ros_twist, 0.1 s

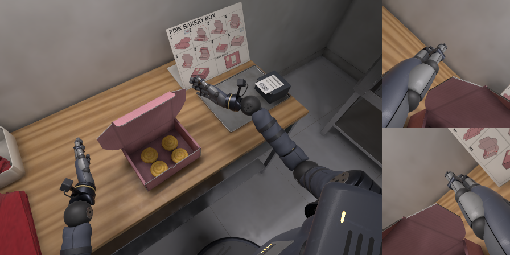R 635 -267 1012, 48 87 -13, 86 -49 -15, 30, tips 56 103 75, 27 143 97, 4 153 102, -18 146 97, -39 122 86. L 670 100 1014, 25 -96 -14, -95 -27 15, 29, tips 55 -104 74, 27 -143 97, 4 -153 103, -17 -145 97, -40 -120 89. Base. Camera 195 128 1728, 40 -36 -84, -67 -74 0

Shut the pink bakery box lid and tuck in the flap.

right_twist: {linear: {x: 0.102, y: 0.158, z: -0.007}, angular: {x: 0.01, y: -0.05, z: -0.20}}
right_gripper: {position: 0.030}
right_thumb: {thumb_x: 0.000, thumb_y: 0.000, thumb_z: 0.000}
right_index: {index_x: 0.000, index_y: 0.000, index_z: 0.000}
right_middle: {middle_x: 0.000, middle_y: 0.000, middle_z: 0.000}
right_ring: {ring_x: 0.000, ring_y: 0.000, ring_z: 0.000}
right_little: {little_x: 0.000, little_y: 0.000, little_z: 0.000}
left_twist: {linear: {x: 0.043, y: -0.171, z: -0.010}, angular: {x: -0.03, y: -0.04, z: -0.01}}
left_gripper: {position: 0.029}
left_thumb: {thumb_x: 0.000, thumb_y: 0.000, thumb_z: 0.000}
left_index: {index_x: 0.000, index_y: 0.000, index_z: 0.000}
left_middle: {middle_x: 0.000, middle_y: 0.000, middle_z: 0.000}
left_ring: {ring_x: 0.000, ring_y: 0.000, ring_z: 0.000}
left_little: {little_x: 0.000, little_y: 0.000, little_z: 0.000}
cmd_vel: {linear: {x: 0.000, y: 0.000}, angular: {z: 0.00}}
